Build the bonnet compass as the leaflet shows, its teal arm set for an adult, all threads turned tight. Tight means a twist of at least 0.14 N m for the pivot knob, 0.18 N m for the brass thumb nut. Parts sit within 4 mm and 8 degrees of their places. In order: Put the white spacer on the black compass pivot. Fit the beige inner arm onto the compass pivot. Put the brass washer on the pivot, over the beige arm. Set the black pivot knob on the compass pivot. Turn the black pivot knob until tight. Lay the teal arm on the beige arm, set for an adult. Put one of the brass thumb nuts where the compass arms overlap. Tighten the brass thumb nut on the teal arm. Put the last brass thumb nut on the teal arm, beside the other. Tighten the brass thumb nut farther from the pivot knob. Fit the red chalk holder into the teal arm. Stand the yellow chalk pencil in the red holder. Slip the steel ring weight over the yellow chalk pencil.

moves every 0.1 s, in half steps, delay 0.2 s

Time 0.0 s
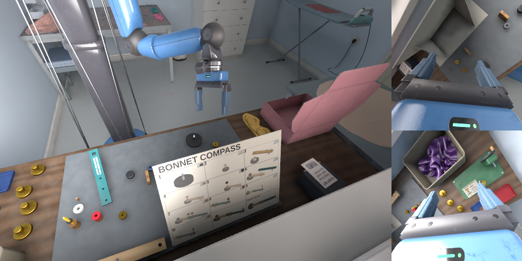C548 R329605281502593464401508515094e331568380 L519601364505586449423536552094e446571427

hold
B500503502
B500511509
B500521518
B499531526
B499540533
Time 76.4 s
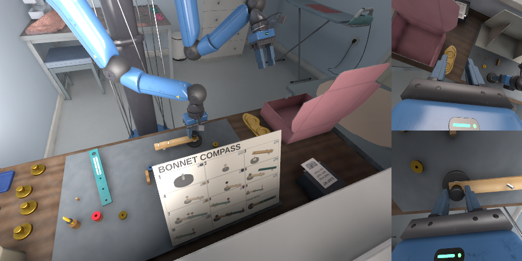C548 R506656384500600500414500449038e429588405 L577586418532579448415500447045e502594467

R500500500500476500500
hold
hold
hold
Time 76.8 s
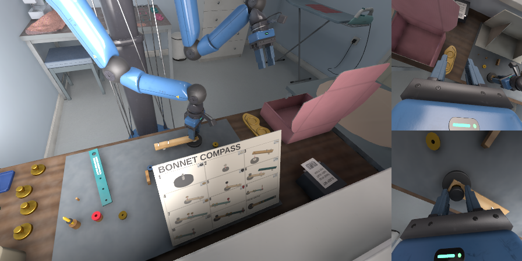C548 R506656384500600500451500413034e429588405 L577586418532579448415500447045e502594467

hold
R500500500500500500492
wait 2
R500502500502550499500
R500502500502600499500
R500504500500616500500
R500504500500618500500
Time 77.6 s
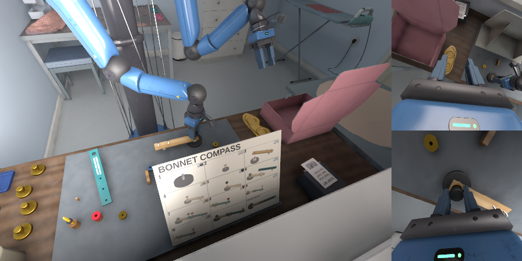C548 R506656384500600500439500421032e429588405 L577586418532579448415500447045e502594467

R500504500502616499500
R500504500502616499500
R500504500500618500500
R500504500500618500500
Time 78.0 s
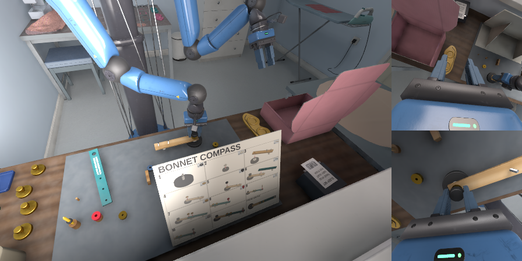C548 R506656384500600500400500509032e429588405 L577586418532579448415500447045e502594467

R500504500502618499500
R500504500500618500500
R500504500500618500500
R500504500500618500500
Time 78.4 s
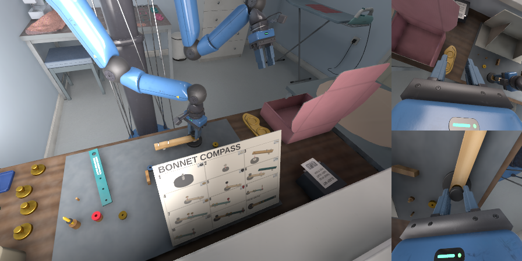C548 R506656384500600500436500576032e429588405 L577586418532579448415500447045e502594467

R500504500500618500500
R500504500500618500500
R500504500500618500500
R500504500500616500500
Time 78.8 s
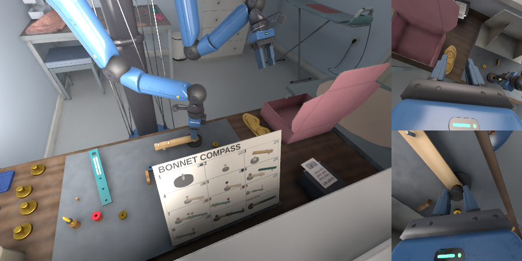C548 R506656384500600500530500595032e429588405 L577586418532579448415500447045e502594467

R500504500502618499500
R500504500502618499500
R500504500500618500500
R500504500500618500500
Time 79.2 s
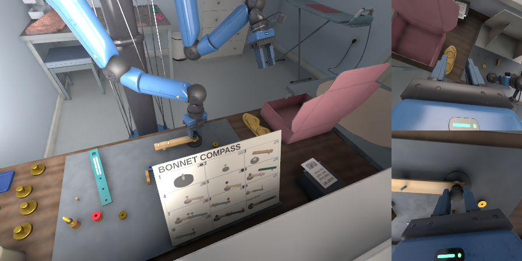C548 R506656384500600500589500546032e429588405 L577586418532579448415500447045e502594467

R500504500502618499500
R499504498502618499500
R499504498500618500500
R499504498500618500500
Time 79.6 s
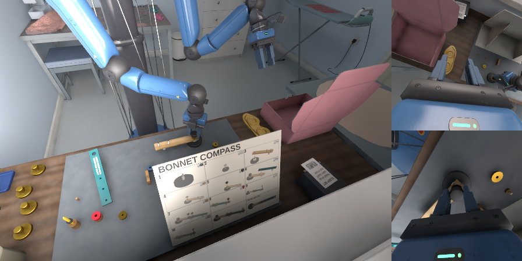C548 R506656384500600500591500460032e429588405 L577586418532579448415500447045e502594467

R500504500500616500500
R500504500500608500510
R500502500500568500506
R499500498500516500500
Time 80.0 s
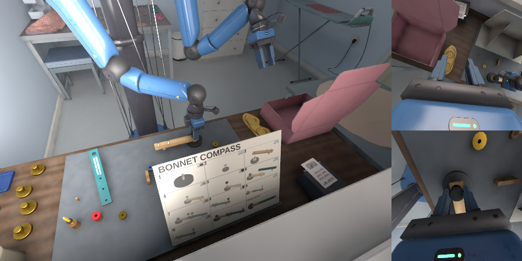C548 R506656384501600500526500403032e429588405 L577586418532579448415500447045e502594467

R499500498500454500500
R500500500500406500500
R500498500500388500500
R500498500500384500500
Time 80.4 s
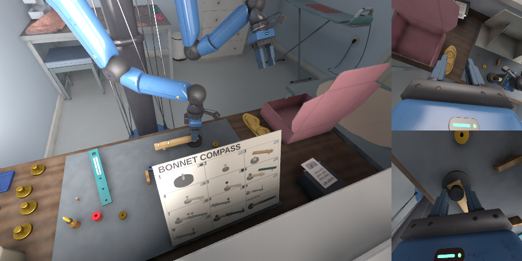C548 R506656383500600500512500401038e429588405 L577586418532579448415500447045e502594467

R500498500500382500500
R500500500500382500500
R500500500500384500500
R500500500500384500500
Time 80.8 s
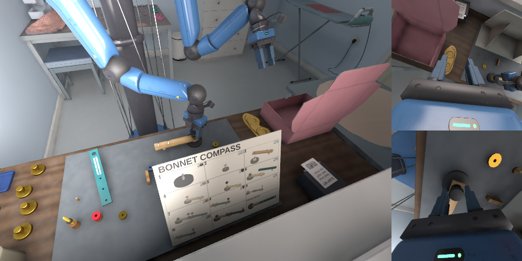C548 R506656384500600500584500446038e429588405 L577586418532579448415500447045e502594467

R500500500499382498500
R498500501499382498500
R498500501500384500500
R500498500500384500500
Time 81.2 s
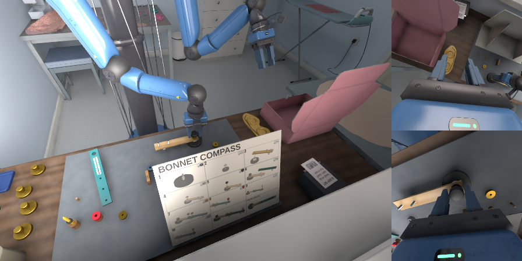C548 R506656383501600500595499532038e429588405 L577586418532579448415500447045e502594467

R500498500498382501500
R500500500498382501500
R500500500500382500500
R500500500500384500500
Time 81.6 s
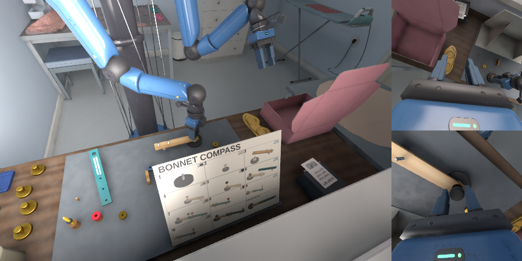C548 R506656384500600500524500597038e429588405 L577586418532579448415500447045e502594467

R500500500500384500500
R500500500500382500500
R500500500499382498500
R500500500499382498500
